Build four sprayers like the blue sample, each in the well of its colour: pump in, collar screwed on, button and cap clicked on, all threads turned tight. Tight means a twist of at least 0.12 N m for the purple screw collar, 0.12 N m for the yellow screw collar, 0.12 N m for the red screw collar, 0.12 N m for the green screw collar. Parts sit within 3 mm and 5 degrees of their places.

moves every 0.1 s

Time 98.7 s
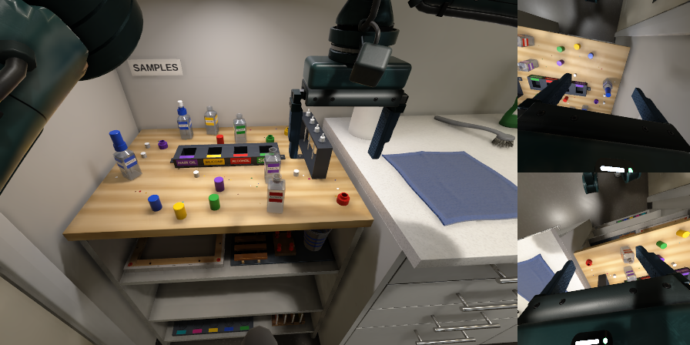C538 R530554320500600500400500501110e597511289 L424527340500600500400500500110e470504291 E500538

hold
B500500496
B499500484
B498499468
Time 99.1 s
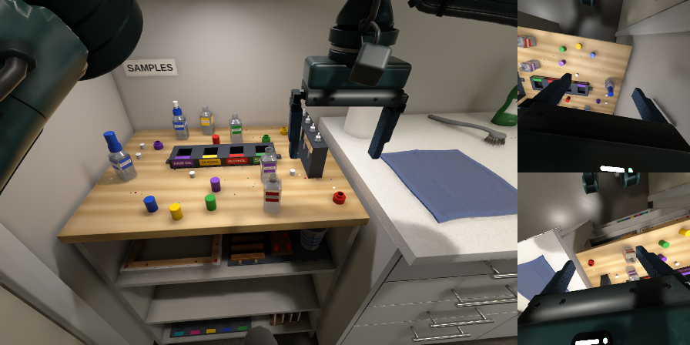C538 R530554320500600499400500501110e597511290 L424527340500600500400500500110e470504290 E500538

B497499453
B497498442
B496498434
B496498429
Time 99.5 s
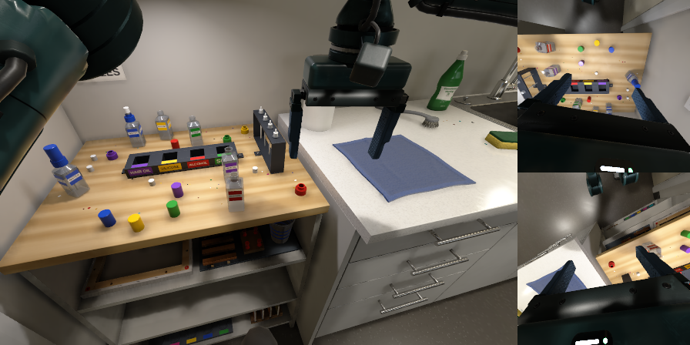C538 R530554320500600499400500501110e595511291 L424527340500600500400500500110e468504290 E500538

B495499429
B496499432
B496499440
B497499450
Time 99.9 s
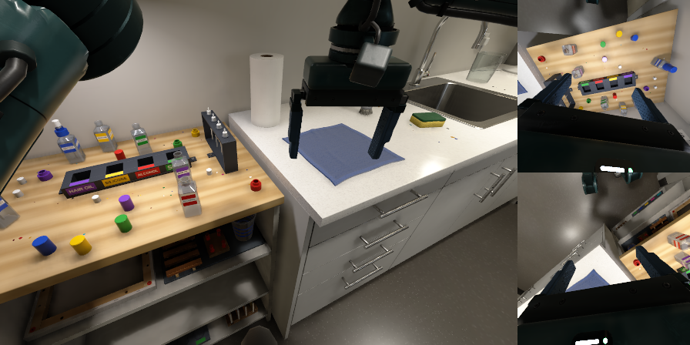C538 R530554320500600500400500501110e596511290 L424527340500600500400500500110e469504290 E500538

B498499464
B499499480
B500500491
B502501487
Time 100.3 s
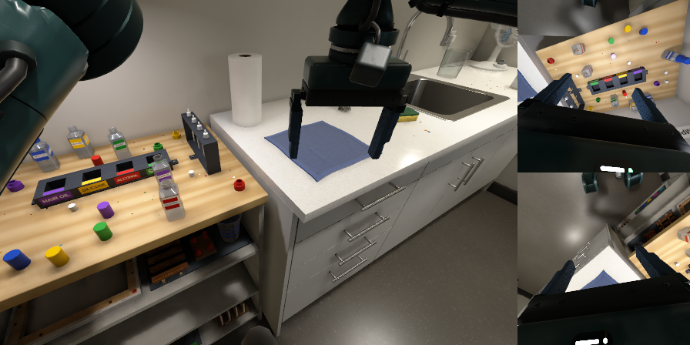C538 R530554320500600500400500501110e597511289 L424527340500600500400500500110e470504291 E500538

B504503473
B506505457
B508506444
B509506434
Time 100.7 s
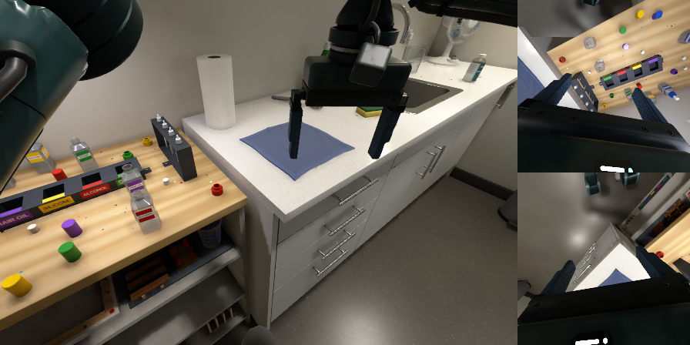C538 R530554320500600500400500501110e596511291 L424527340500600500400500500110e469504289 E500538

B509507429
B510507428
B510507430
B509506437
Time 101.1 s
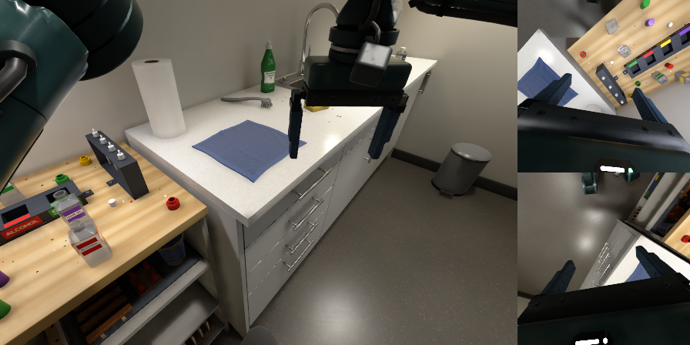C538 R530554320500600500400500501110e596511290 L424527340500600500400500500110e469504289 E500538

B507505447
B505504460
B503502475
B501501490
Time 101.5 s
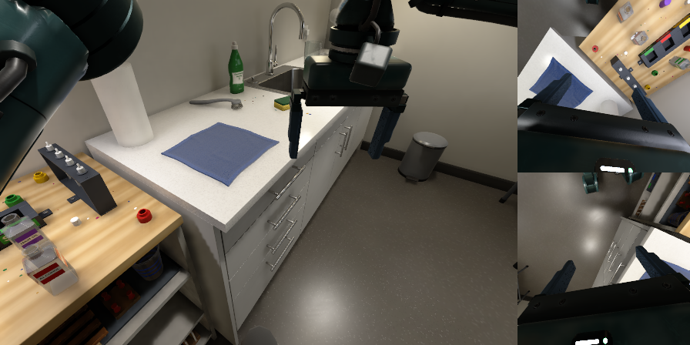C538 R530554320500600500400500501110e597511289 L424527340500600500400500500110e470504290 E500538

hold
hold
hold
hold
E503500
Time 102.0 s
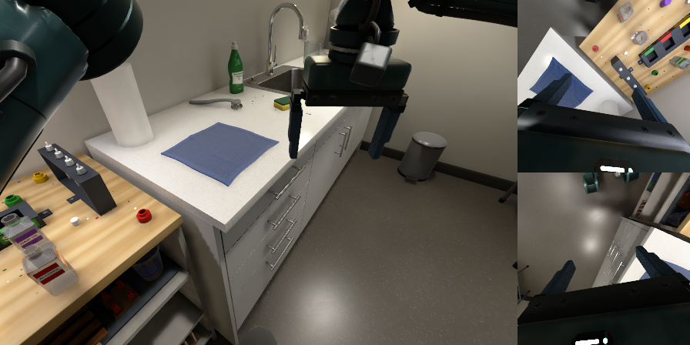C538 R530554320500600500400500501110e597511289 L424527340500600500400500500110e470504291 E500538

E519500
E547500
E581500
E611500
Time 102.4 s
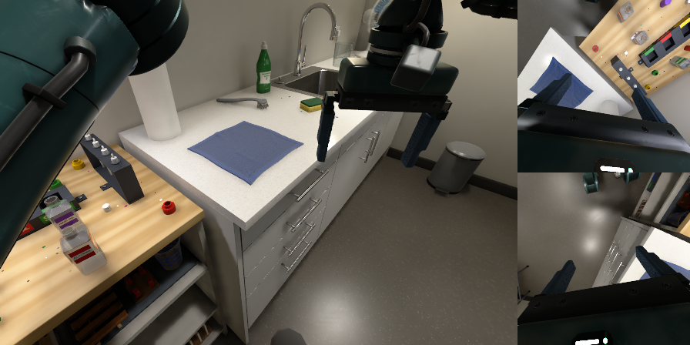C538 R545554314500600500401500516110e606511273 L443527351500600500401500516110e481504295 E509538

E632500
E641500
E637500
E618500
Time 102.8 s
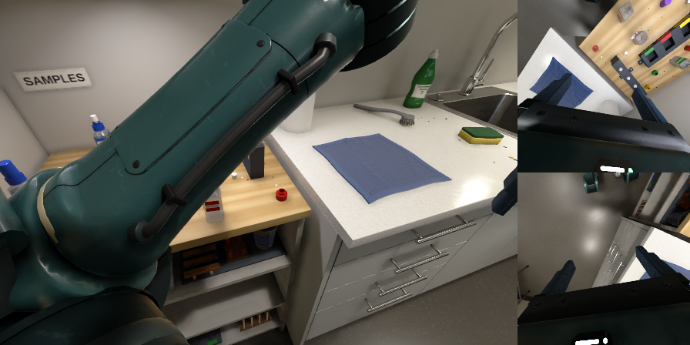C538 R586554277500600499426500567110e615511209 L520527363500600500426500567110e522504295 E542538

E588500
E552500
hold
hold
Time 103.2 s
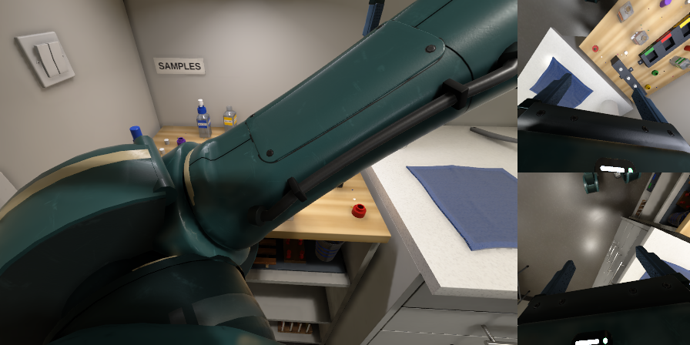C538 R597554250500600500450500586110e604511176 L560527351500600500449500586110e541504286 E559538

hold
hold
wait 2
L500499500
R500496500e500496500 L500496500e500496500
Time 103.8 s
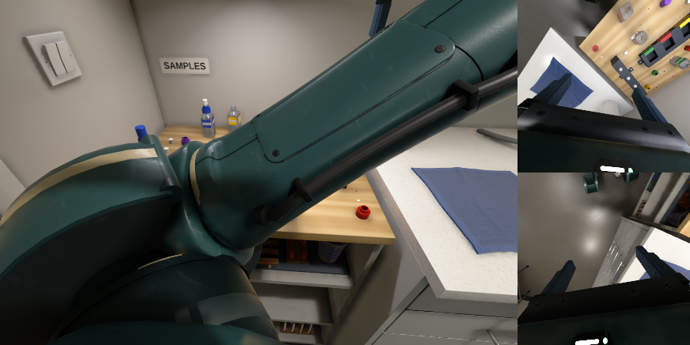C538 R597554249500600500450500587110e604511175 L561527351500600500450500586110e542504286 E560538

R500489500e500489500 L500489500e500489500
R500481500e500482500 L500482500e500482500
R500476500e500478500 L500476500e499478501
R500474500e499477501 L500474500e499476502
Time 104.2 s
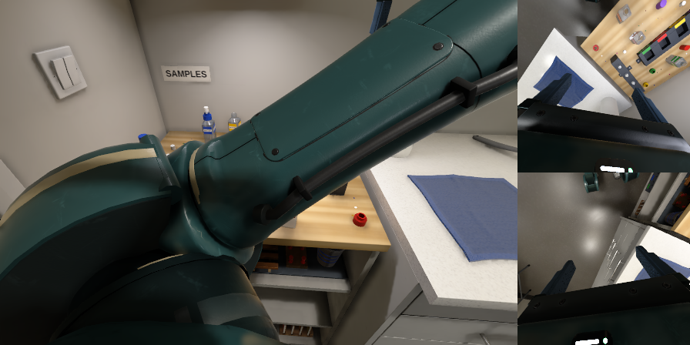C538 R597553249500600500450500587110e604511175 L561526351500600500450500586110e542504286 E560538

R500475500e499477500 L500475500e499477502
R500478500e500478500 L499478500e500479501
R500480500e500479500 L500480500e500479500
R500481500e500480500 L500481500e500480499
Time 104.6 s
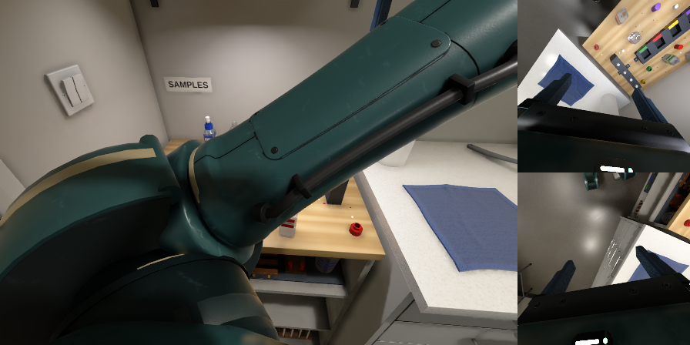C538 R597552249500600500450500587110e604511175 L561525351500600500450500586110e541505287 E560538

R500481500e500480500 L500481500e500480499
R500480500e500480500 L500480500e500480500
R500480500e500480500 L500480500e500480500
R500480500e500480500 L500480500e500480500
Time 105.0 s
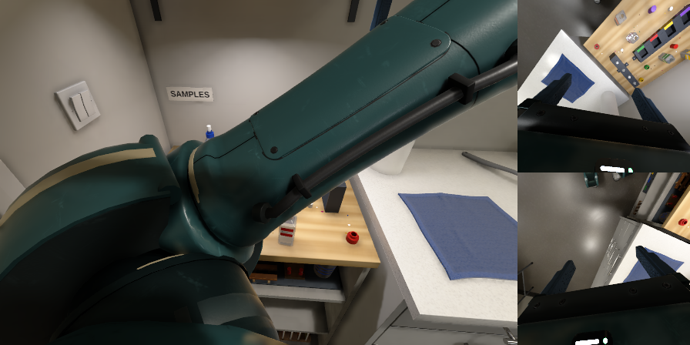C538 R597552249500600500450500587110e603511175 L561525351500600500450500586110e541505287 E560538

R500482500e501481500 L500482500e501481499
R500487500e501482499 L500487500e503483497
R500494500 L500494500e502490498
hold
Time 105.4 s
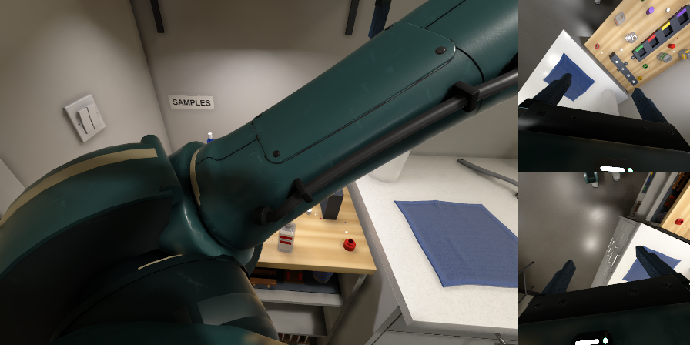C538 R597554249500600499450500587110e604511175 L561528351500600500450500586110e542504286 E560538

R500500500
hold
hold
hold
L496500502500500501500
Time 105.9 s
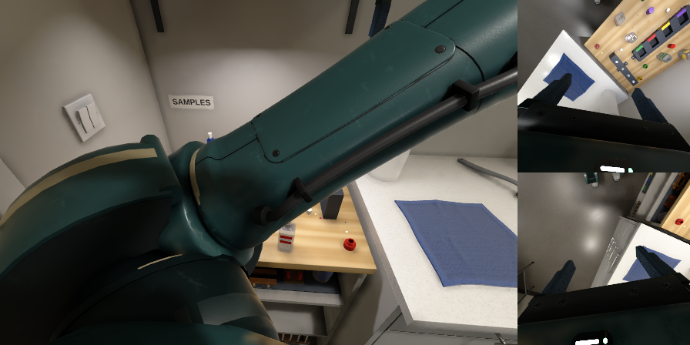C538 R597554249500600500450500587110e604511175 L561527351500600500450500586110e542504286 E560538

L484500508502499503500
L465501516503497507500
L443500520504495512500
L423499519503494516500e503507510
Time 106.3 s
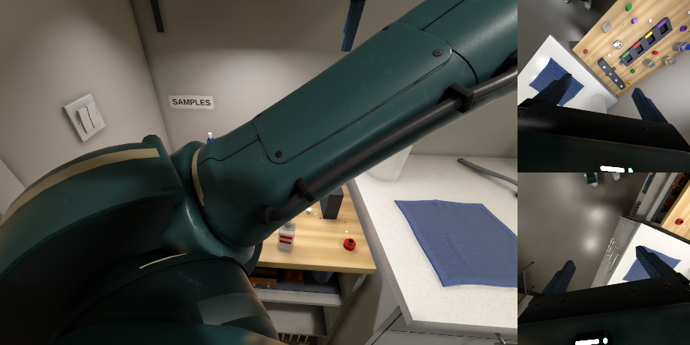C538 R597554249500600500450500587110e604511175 L547527357490599504447491584110e542505288 E560538

L407495511501493519500e504509513
L397491497497493522500e504510514
L394487480493492522500e503510514
L399484461489491521500e503511514
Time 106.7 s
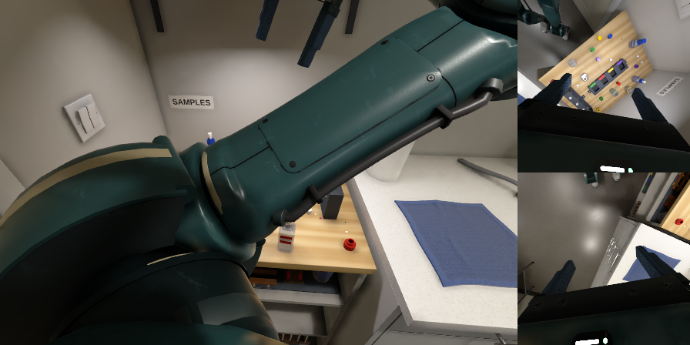C538 R597554249500600500450500587110e604511175 L505524356462592498443478579110e543509293 E560538

L411482446485491518500e503511514
L429483437482491513500e503511513
L446486435482491509500e502511512
L463489440484492505500e502510510
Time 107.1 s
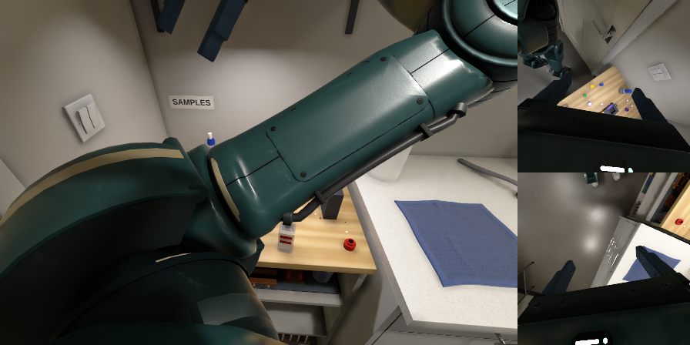C538 R597554249500600500450500587110e604511175 L474517331447580472437485576110e544513298 E560538

L477492451487494502500e502508508
L487495467491496501500e501505505
L494498483495498501500e500504503
hold
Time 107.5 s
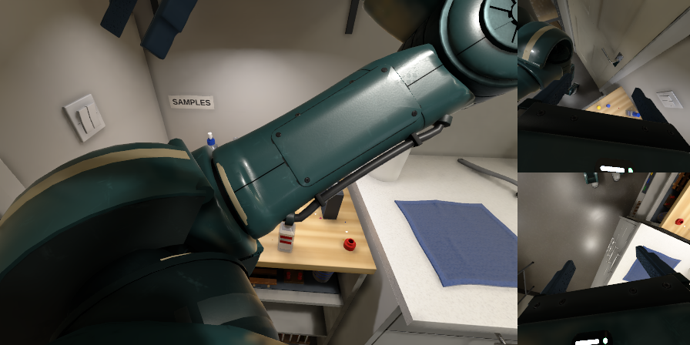C538 R597554249500600500450500587110e604511175 L467515316448574458432494573110e545515300 E560538

L500499499
hold
L500500500
L500500500500499500500
L499500498499498500500
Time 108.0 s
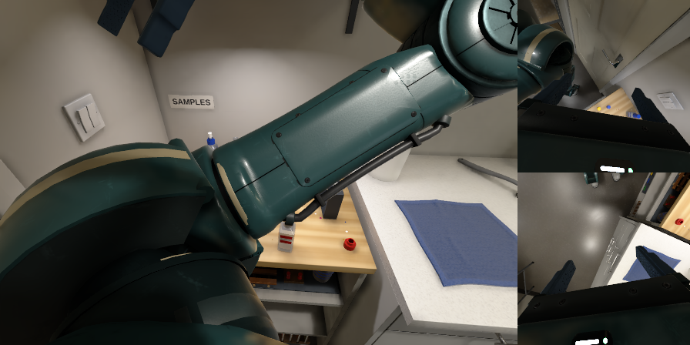C538 R597554249500600500450500587110e604511175 L467515315448574457432494573110e545515301 E560538

L497499495498497500500
L495498490497494501500e498503511
L493496485496491501500e497507518
L493495481495489502500e495509522
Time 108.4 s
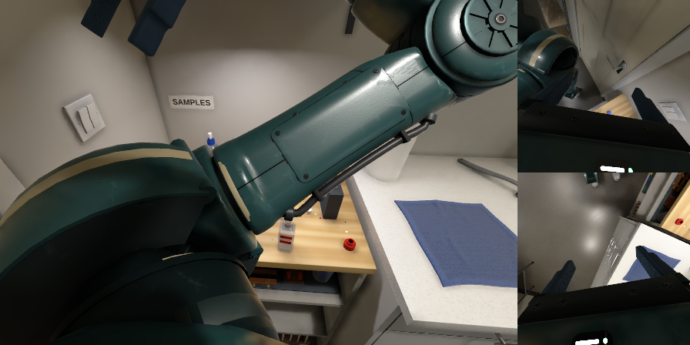C538 R597554249500600500450500587110e604511175 L465514311451572450426496567110e544516305 E560538

L494494476494487502500e493510525
L497492471493484502500e491512529
L501491468493481502500e488515533
L507491466493479502500e484516535
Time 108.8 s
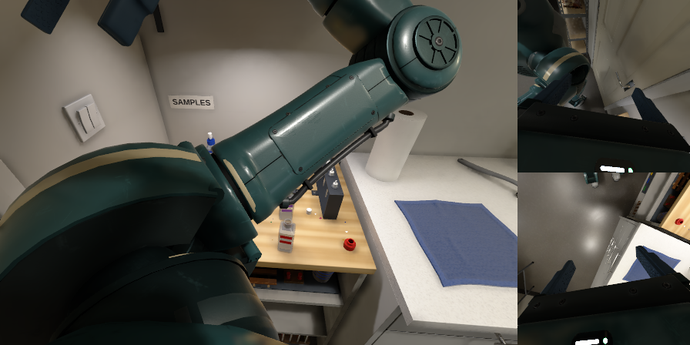C538 R597554249500600500450500587110e604511175 L464511300463565434412499548110e540521317 E560538

L514491465493477501500e481518536
L522491465494475501500e477519537
L531493467495474501500e472522538
L539495472496472502500e469524537
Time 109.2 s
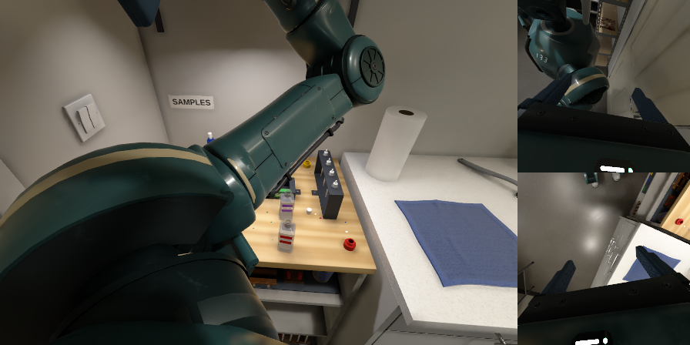C538 R597554249500600500450500587110e604511175 L473507285489559420401501514110e530529333 E560538

L547500478498471502500e464524535
L553505485501471502500e458524534
L557512494503471503500e456524530
L558519503506471504500e453523527
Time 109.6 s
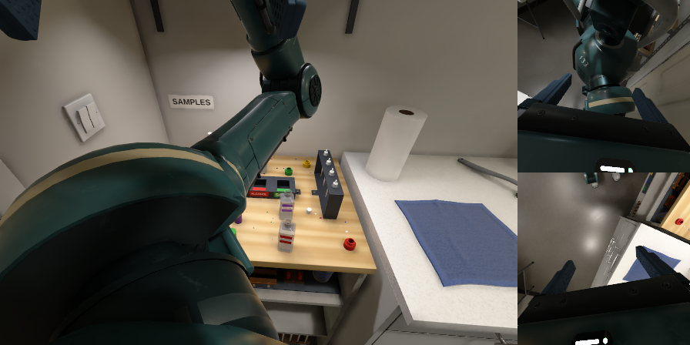C538 R597554249500600500450500587110e604511175 L494509278521560422404497472110e514540347 E560538

L557526512508472505500e448520523
L553533521510474506500e448518518
L546539528512476508500e447515514
L537544533513478510500e447512510
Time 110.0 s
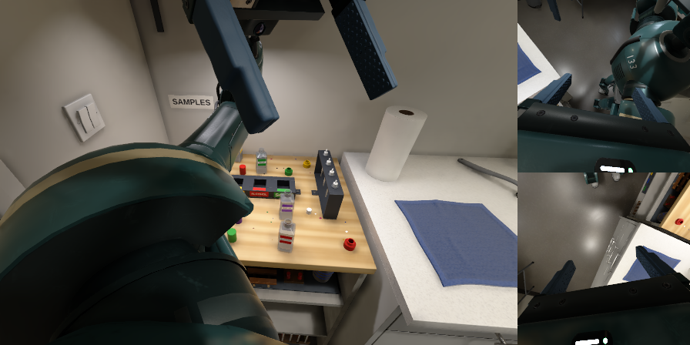C538 R597554249500600500450500587110e604511175 L515521284539571441419496442110e492547355 E560538

L527548537513480511500e448510505
L518549539514483512500e450506502
L509548538513485513500e453500498
L500547536513487513500e456500496
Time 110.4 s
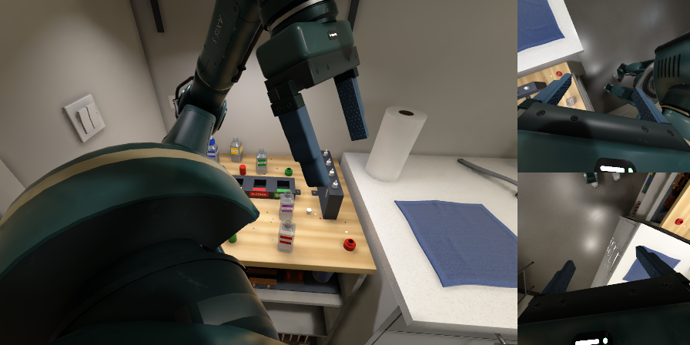C538 R597554249500600500450500587110e604511175 L526544301536588470441497420110e471550355 E560538

L493544534512490513500e459498494
L488540531510492513500e463496492
L485535527509493513500e470495493
L484529522507495512500e475494493
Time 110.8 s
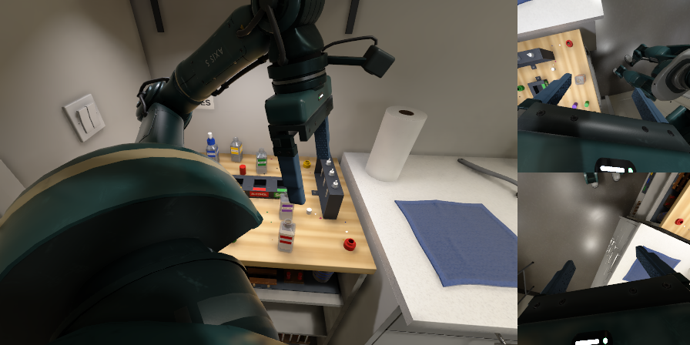C538 R597554249500600500450500587110e604511175 L521561315521597488452499412110e455549352 E560538

L484524518506496510500
L485519514505497508500
L488514510504498506500
L492509506502499504500
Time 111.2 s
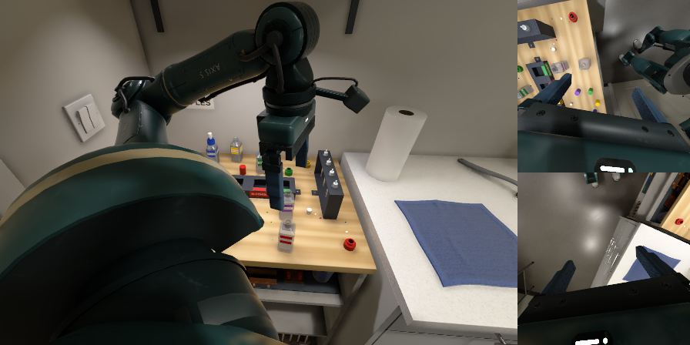C538 R597554249500600500450500587110e604511175 L515570321509600496456500410110e447547350 E560538

L496504503501500502500
hold
hold
L502508506501497501460
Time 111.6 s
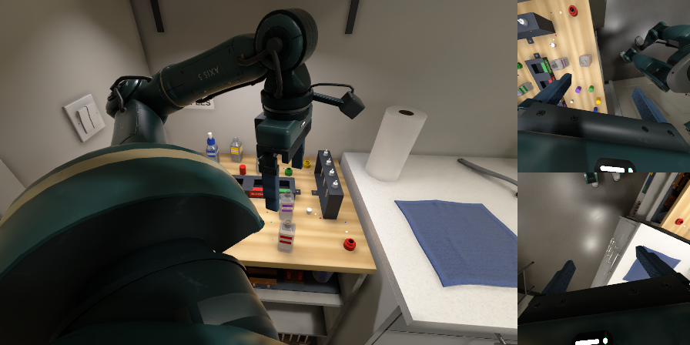C538 R597554249500600500450500587110e604511175 L514571322507600497456500410110e446546349 E560538

L503518513501495502460
L505527519501493502460
L506533522501492502460
L506538523501491503466
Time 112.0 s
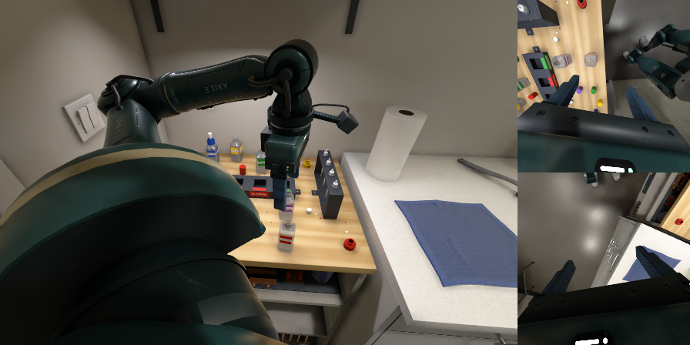C538 R597554249500600500450500587110e604511175 L516582329504600498464500407081e443546348 E560538

L506541523501491503500
L505544521501492502500
L504544518501493501500
L503540513501495501500
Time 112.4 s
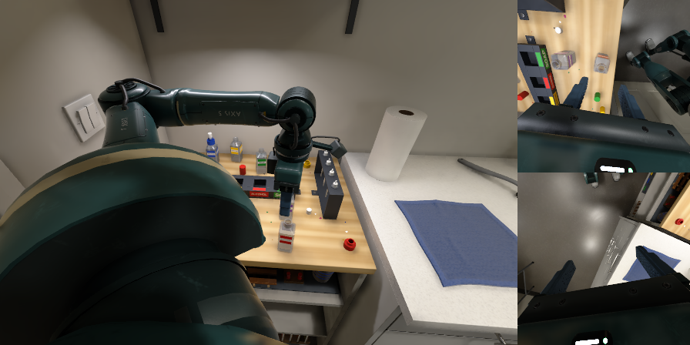C538 R597554249500600500450500587110e604511175 L518600338500600499476499403056e443547348 E560538

L502534508501497501500
L501524504
L500515501
L500507500
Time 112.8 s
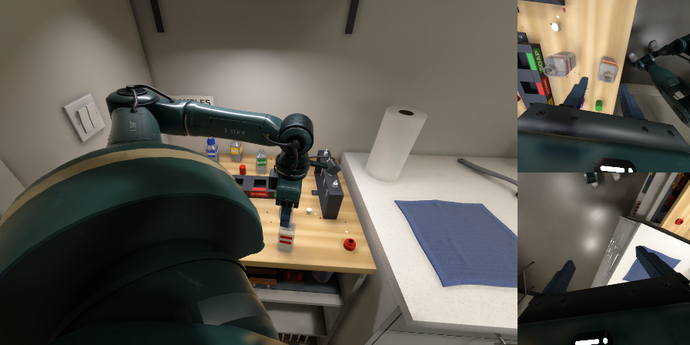C538 R597554249500600500450500587110e604511175 L519611340500600500479500402056e444549348 E560538

hold
hold
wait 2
L503504498
L504509496
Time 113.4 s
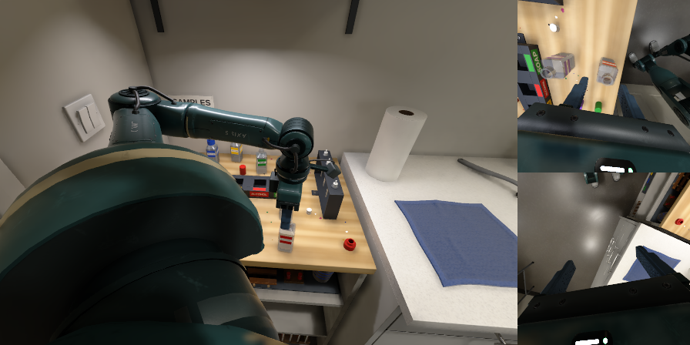C538 R597554249500600500450500587110e604511175 L519613339500600500479500402056e445550349 E560538

L504515495
L502519496
L501523498
L500523500
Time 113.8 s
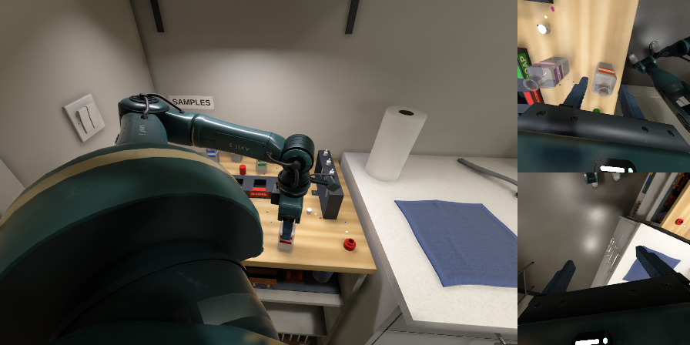C538 R597554249500600500450500587110e604511175 L520622338500600500479500402056e447553349 E560538

L500518501
L500512500
L500506500
hold
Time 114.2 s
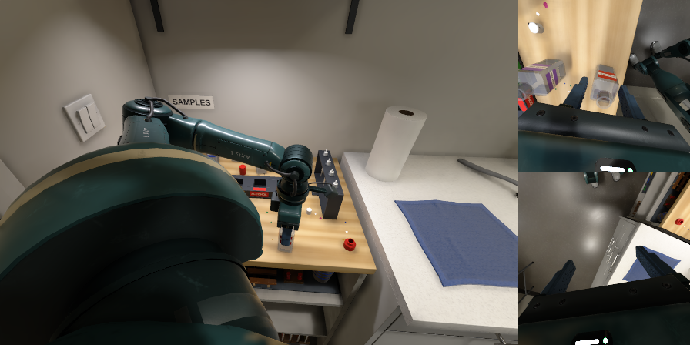C538 R597554249500600500450500587110e604511175 L520626338500600500479500402056e448555349 E560538

hold
L500500500500501500480
hold
hold
hold
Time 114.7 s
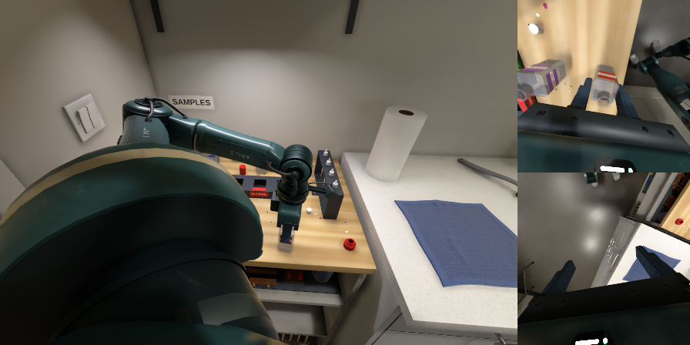C538 R597554249500600500450500587110e604511175 L520626338500600500478500402042e448555349 E560538

hold
hold
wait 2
L500488500
L500475501
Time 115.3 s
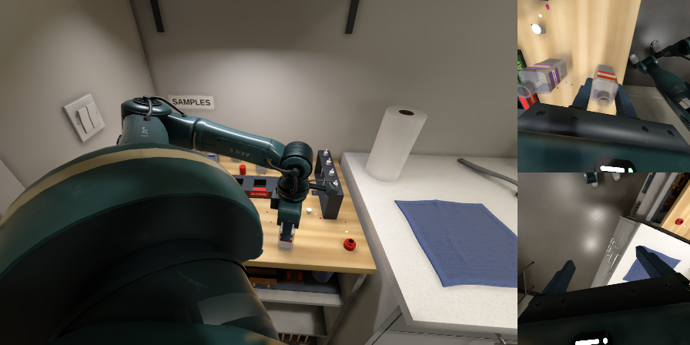C538 R597554249500600500450500587110e604511175 L520623338500600500478500402039e447554349 E560538

L499464506500499500500
L496458513500498500500
L493457523500498500500
L490461533500498500500
